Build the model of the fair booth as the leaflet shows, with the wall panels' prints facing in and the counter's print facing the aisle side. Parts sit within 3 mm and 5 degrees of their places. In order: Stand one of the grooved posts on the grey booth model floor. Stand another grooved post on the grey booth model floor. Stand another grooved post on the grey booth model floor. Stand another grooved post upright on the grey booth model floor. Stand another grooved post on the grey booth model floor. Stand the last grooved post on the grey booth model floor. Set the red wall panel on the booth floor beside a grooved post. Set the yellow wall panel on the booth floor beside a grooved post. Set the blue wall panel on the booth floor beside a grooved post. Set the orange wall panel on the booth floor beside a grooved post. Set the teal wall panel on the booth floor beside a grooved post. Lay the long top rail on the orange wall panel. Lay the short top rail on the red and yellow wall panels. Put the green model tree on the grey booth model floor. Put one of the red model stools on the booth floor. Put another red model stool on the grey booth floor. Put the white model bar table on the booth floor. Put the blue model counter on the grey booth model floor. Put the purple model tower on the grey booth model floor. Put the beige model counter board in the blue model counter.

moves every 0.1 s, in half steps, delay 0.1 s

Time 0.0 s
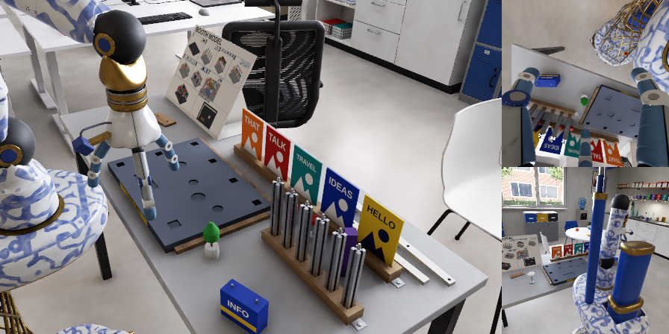C532 R452609408499600500461500592142t500418647i571541647m429541647e379527436

hold
R500494500
R500480500e500482500
R500464500e500464500
R500456500e500458500
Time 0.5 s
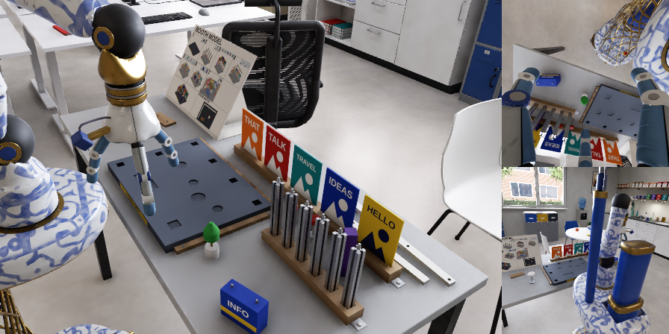C532 R452606408499600500461500592142t500418647i571541647m429541647e378526436

R500454500e498460499
R500458500e500460500
R500472500e504460502
R500488500
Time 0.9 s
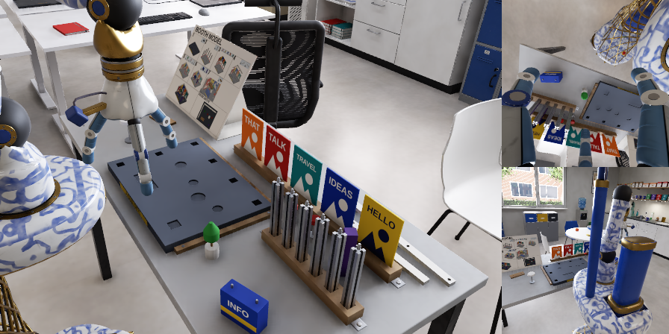C532 R452596408499600500461500592142t500418647i571541647m429541647e378517436

hold
hold
hold
hold
B501500501
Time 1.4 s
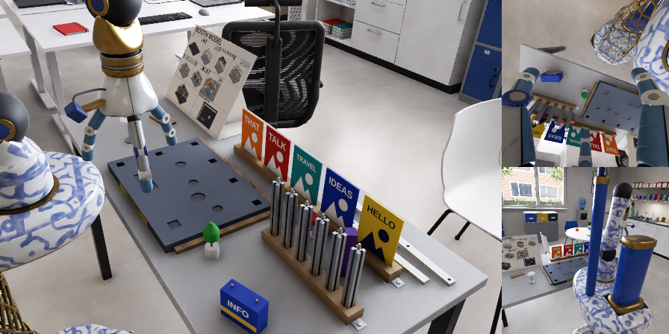C532 R452596408499600500461500592142t500418647i571541647m429541647e379514436

B506498505
B516495512
B526493520
B533491526
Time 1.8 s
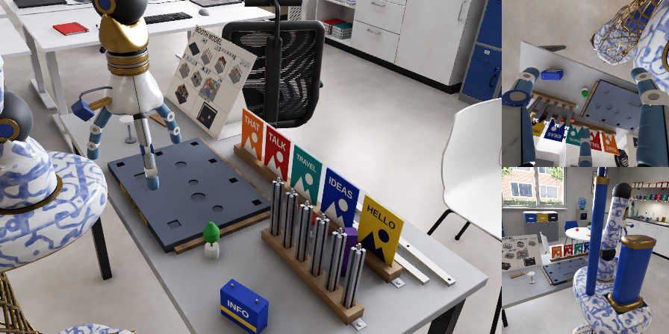C532 R456595410500600500459500591142t500418647i571541647m429541647e382514437

B537489529
B539489530
B536490528
B531491524
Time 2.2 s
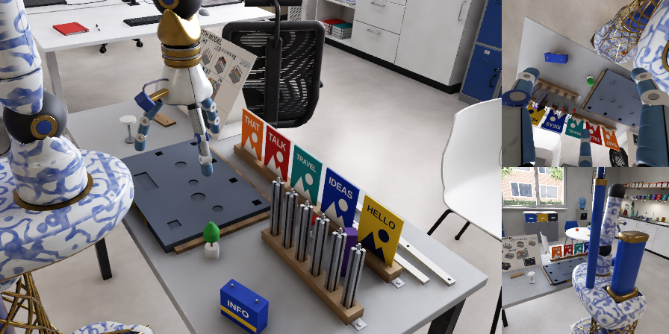C532 R475596420499600500452500588142t500418647i571541647m429541647e399514441

B523494518
B513497510
hold
hold
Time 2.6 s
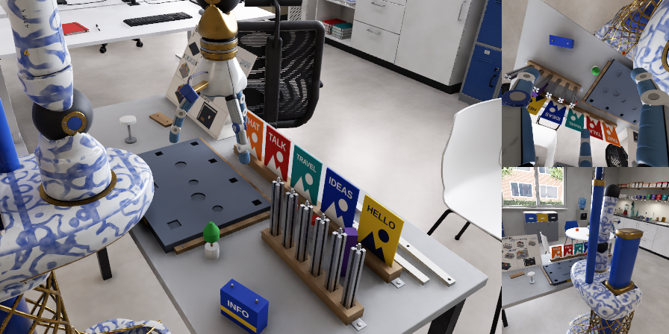C532 R486596428499600500447500585142t500418647i571541647m429541647e409514444

hold
hold
R507506505500508500500t500503500i498499500m502499500
R512514512500520500500t500508500i493496500m507496500
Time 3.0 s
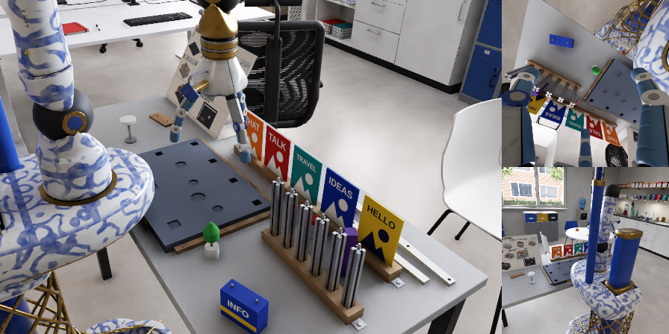C532 R486596428499600500447500585142t500418647i571541647m429541647e409514444

R522524520500532500500t500512500i490494500m510494500
R529530525500542500500t500511500i491495500m509495500
R533534529500548500500t500508500i491495500m509495500
R535536532501550498500t500506500i491495500m509495500
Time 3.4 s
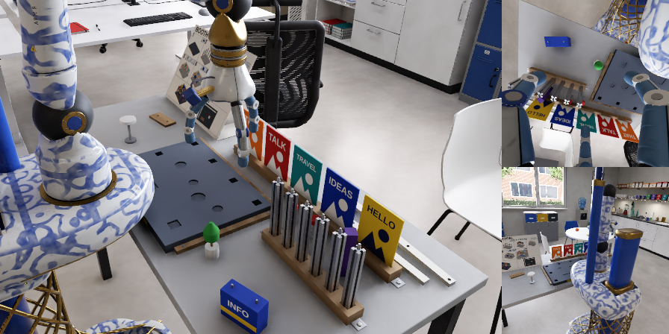C532 R490600432499600500468500595125t500430647i561535647m439535647e416514450

R535538532501550498500t500505500i491495500m509495500
R533538529500550500500t500505500i491495500m509495500
R535538530500550500500t500506500i491495500m509495500
R535536530501550498500t500507500i491494500m509494500
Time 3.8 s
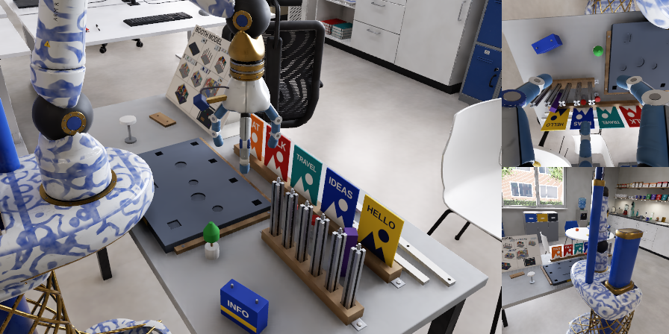C532 R498609439499600499506501600104t500437647i551529647m449529647e426516459

R533536529501550498500t500508500i491494500m509494500
R533536529501550498500t500508500i490494500m510494500
R533536531501550498500t500508500i490494500m510494500e541524543
R533536531501550498500t500508500i489494500m511494500e542528545
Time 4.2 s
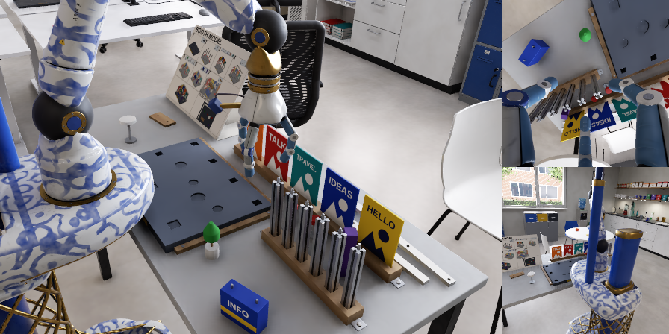C532 R506617446499600500544501590081t500446647i540523647m460523647e437520468

R533536529501550498500t500510500i489494500m511494500
R533536529501548498500t500512500i495497500m505497500
R529532525501540498500t500512499i495497499m505497499
R520528519503532499500t500513500
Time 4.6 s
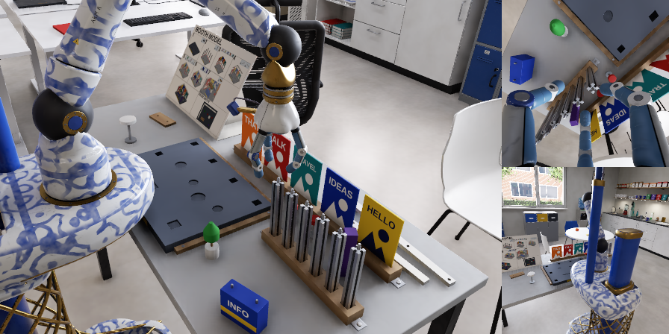C532 R514625452499600500574501567056t500458647i528516647m472516647e446526478

R512520512503520499500t500505498i490495497m510495497
R505514504500508500500t500501500i498499500m502499500
R502506501t500501500
Rt500510498i493496497m507496497
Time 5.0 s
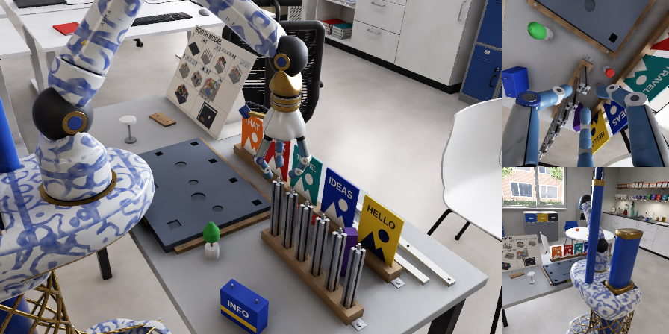C532 R517630455499600500585500553040t500468646i522513645m478513645e450530481

Rt500501501i502501501m498501501
Rt500501500i499499500m501499500
Ri505503502m495503502
hold
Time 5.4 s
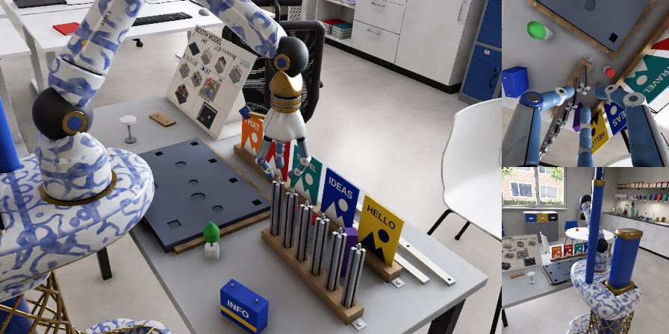C532 R517630455499600500584500554038t500471646i522513646m478513646e450530481

hold
hold
hold
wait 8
R498516499t500504500i496498500m504498500
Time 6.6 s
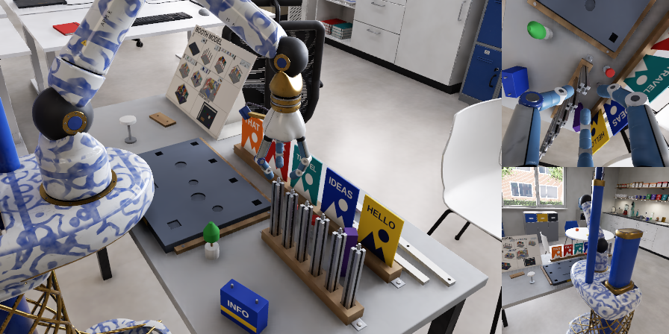C532 R517630455499600500584500554041t500471646i525514647m475514647e450530481

R498532499
R501540498i496498500m504497500
R500540500498502499500t500504501i496497500m504497500
R498530499i496497500m504497500e512514512
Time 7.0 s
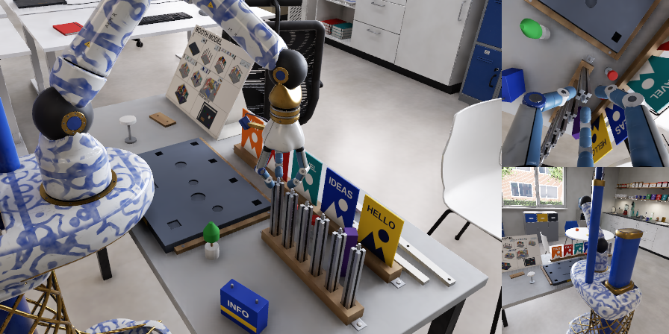C532 R517637455499600500584501554033t500475646i521512647m479512647e453532482

R498518499t500504500i496497500m504498500
R498508499t500506500i496498500m505498500
Rt500506500i496498500m504498500
Rt500505500i495498500m505498500
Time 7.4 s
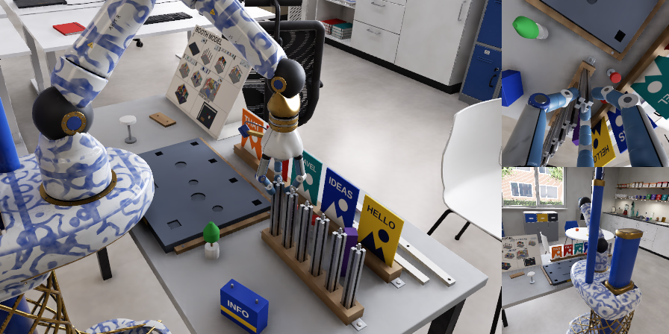C532 R517641455500600499585501553023t500481647i517510647m483510647e454534483

Rt500504498i493496497m506496497
Rt500513493i482489489m518489489
Rt500521487i472484480m528484480
Rt500523486i471484478m529484478
Rt500519488m529487479
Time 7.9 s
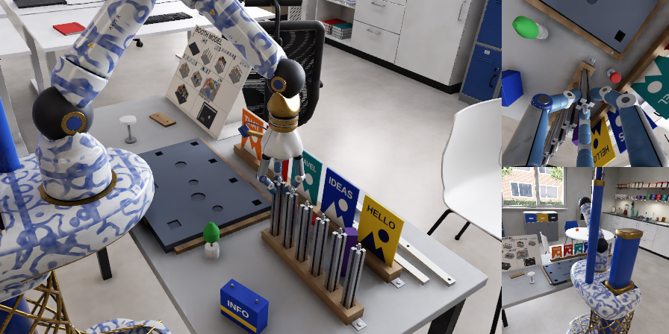C532 R517641455500600499585501553015t500486645i515506646m485506646e454534483

R500496500t500513492i471490480m529490480
R500482500
R500462500t500513493i471491481m530491480
R496442505
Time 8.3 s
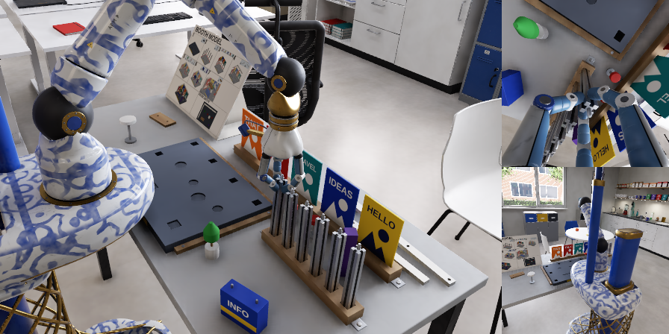C532 R517639455500600499585500553011t500490643i514504645m486504645e454533483

R488432512i471492481m529492481
R462450534
R436476556497498501500e425466508
R422490567t500511493i470492480m530491480e421470508
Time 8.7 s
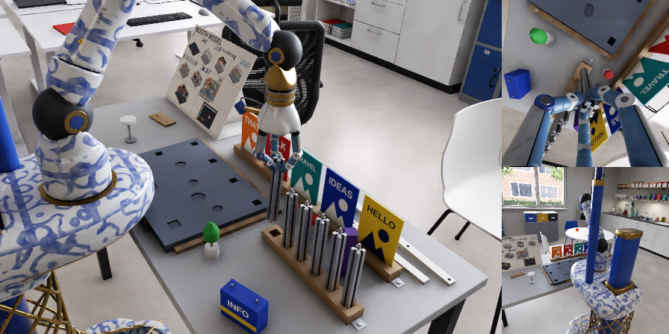C532 R513627459500600500585500553011t500490643i515505645m486505645e444527481

R419496570497500501500e421472498
R419500570e425472487
R420500569t500510494i469493480m530492480e433476479
R420500569497500501500
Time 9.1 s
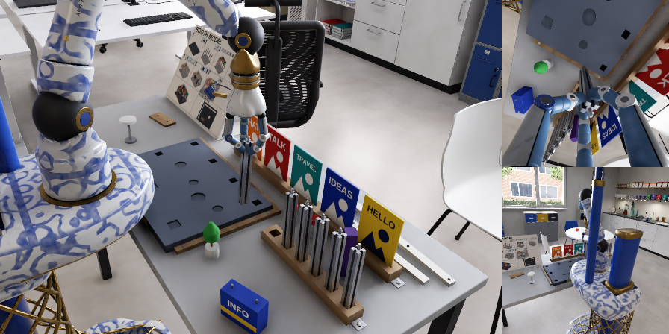C532 R495626474501600498585501553011t500491643i515505645m486505645e426520480

R420498569
R420498569t500509495m531492480
R420500569499500502500
R420498569t500508496e478490465
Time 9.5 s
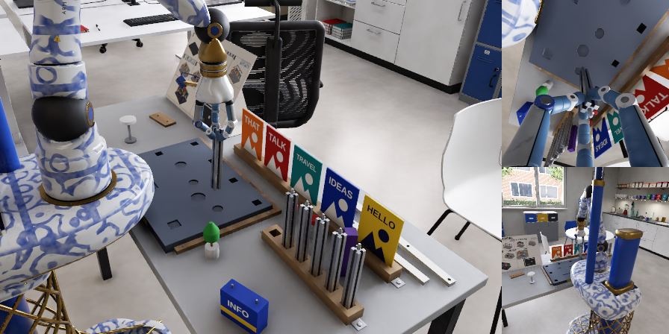C532 R478627489501600496585501553011t500491643i514505645m486505645e414516472

R420498569500500500500i469493480m531493479
R419500566t500508496
R419498564499500502500i468494479m532493479
R414498562t500507496
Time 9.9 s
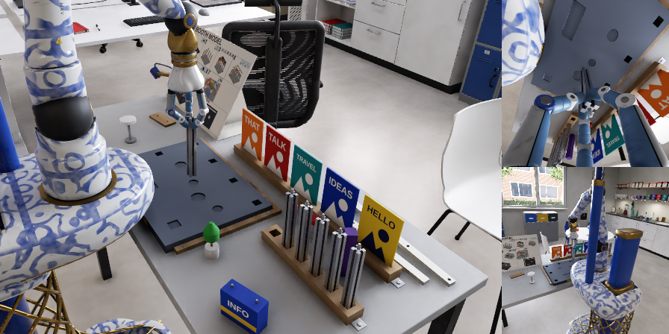C532 R461627504502600495585501553011t500490643i514505645m486505645e411514465

R411500558499500502500
R408500549499500502500
R406502545499500502500t500506497m532494479
R404502543499500502500e465504516
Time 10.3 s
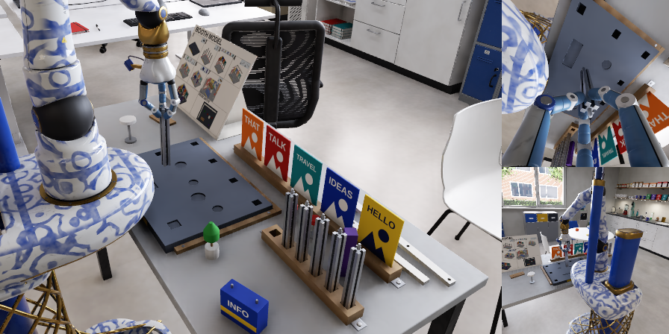C532 R441627517502600493585502553011t500490643i514505645m486505645e408514465

R403502542499500502500t500505497m533494478e457506519
R403500542499500502500i467495479
R409502538499500502500
R423506533499500502500t500505498
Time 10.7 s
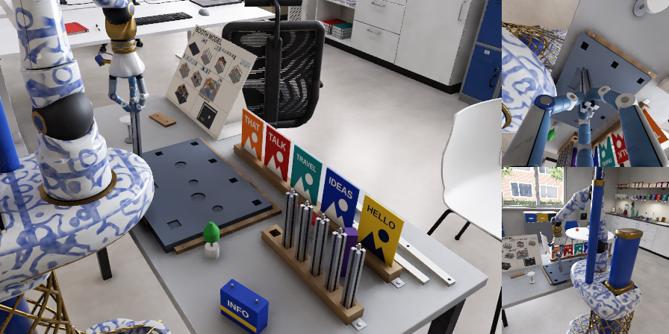C532 R420627526503600492585502553011t500490643i514505645m486505645e399515469

R442510526499500502500t500504498
R465512516i467495478m533495478
R487510505
R499506502t500503498
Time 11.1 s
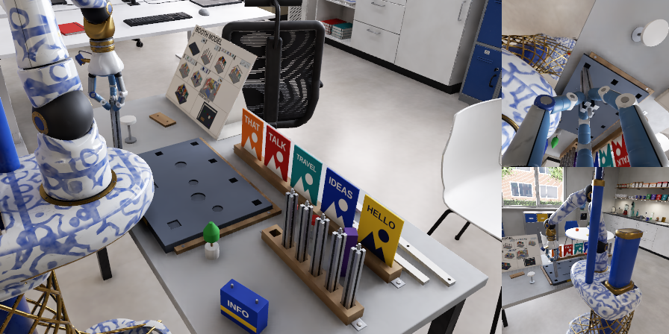C532 R407630531503600491585502553011t500490643i514505645m486505645e391518474

hold
hold
Rm534495478
Rt500503499
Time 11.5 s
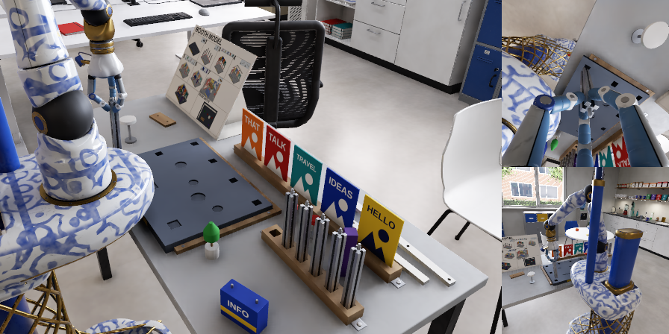C532 R407630532502600491585503553011t500490643i514505645m486506645e391518475

hold
hold
R502514501
R504530502501500498500
R504530502
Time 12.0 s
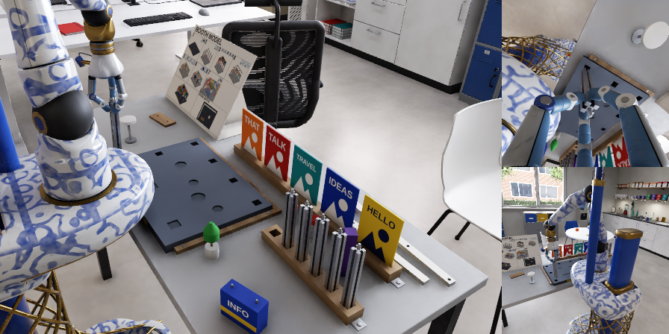C532 R407632532502600491585503553011t500490644i514505645m486506645e390519476

R502520501
R500512500
R500508500
R501504503
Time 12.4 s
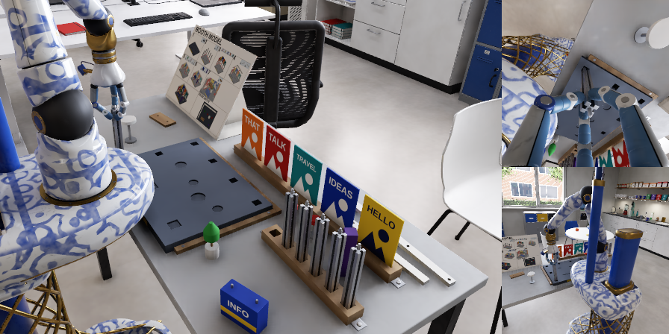C532 R407637532503600491585502553011t500490644i514505645m486506645e387520480

R502500505i466495478
R501500507
R501500507m534495477
R502502505
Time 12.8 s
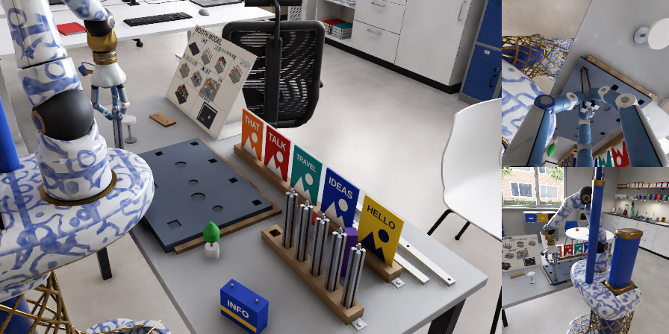C532 R407638533503600491585502553011t500490643i514505645m486506645e387521481

R502504501t500502499
R498504488507500499500
R496502479512500496500
R494500474514500497500
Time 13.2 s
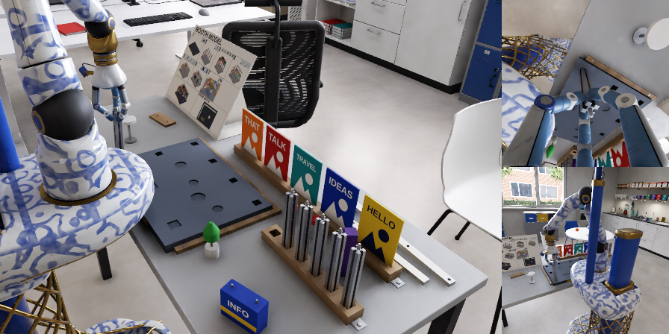C532 R407639533503600493585501553011t500490644i514505645m486506645e387521480

R495502476514500497500
R498502484m534494477
hold
hold
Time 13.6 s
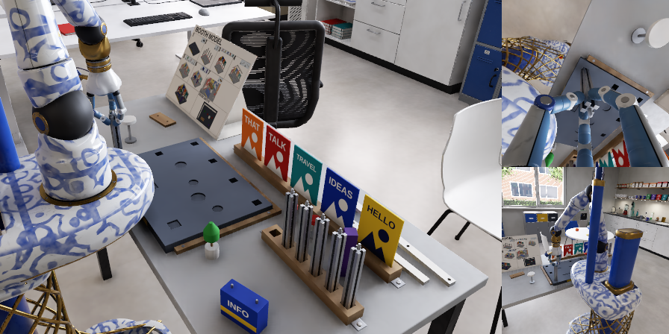C532 R407639528505600502585494553011t500490644i514506645m486506645e392517472

hold
R498508499
R500516500
R502512501
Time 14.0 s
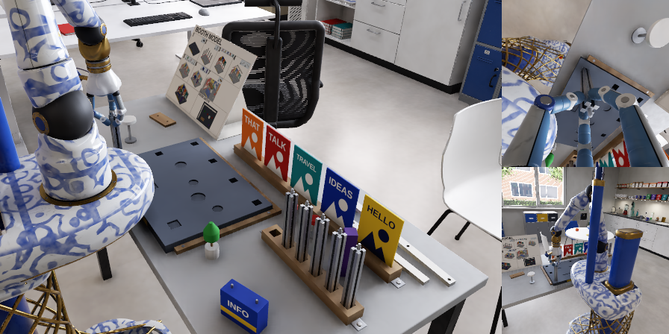C532 R406640528505600502584494553011t500490644i514506645m486506645e391518473

hold
hold
Rt500501500i481495490m518495490
Rt500501500i499500500m501500500
Rt500499500i501501500m499501500
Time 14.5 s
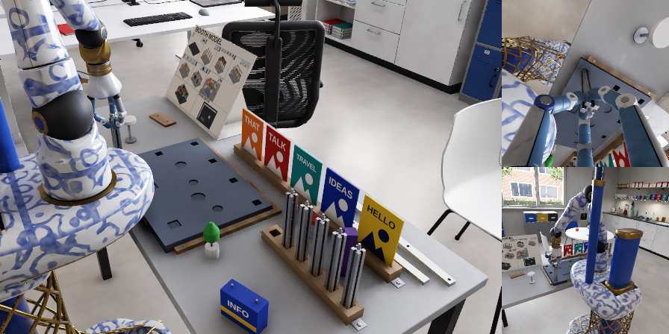C532 R406641528505600502585494553012t500489644i515505645m485505645e390518474

R500496500t500498500
R500484500t500497500i501501500m499501500
R500466500t500497500i501502500m499501500
R509442499t500489501i507506500m493506500
